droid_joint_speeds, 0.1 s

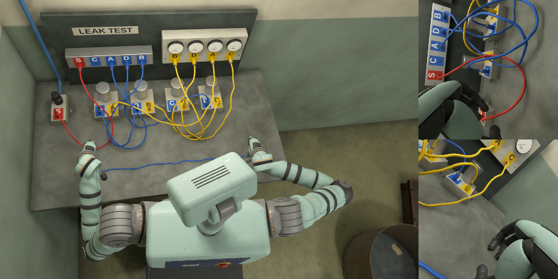R joints 24 68 -52 136 36 -90 110, 381 -248 95, 16 0 -99, 98 -12 15, 14, tips 14 21 91, 14 59 92, 5 36 62. L joints -9 19 19 134 42 -97 2, 349 423 120, 13 50 -86, -98 21 -2, 15, tips 14 -20 91, 14 -58 91, 5 -37 62. Torso joints 338. Base. Camera -137 129 1340, 41 -15 -90, -5 -99 14

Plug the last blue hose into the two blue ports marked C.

[0.19, -0.16, -0.19, -0.16, 0.17, -0.50, -0.38, 0.82, 0.000, 0.000, 0.000, 0.000, 0.000, 0.000, 0.000, 0.000, 0.000, -0.25, -0.17, -0.09, -0.04, -0.61, 0.35, 0.04, 0.81, 0.000, 0.000, 0.000, 0.000, 0.000, 0.000, 0.000, 0.000, 0.000, 0.000, 0.000, 0.000, 0.00]
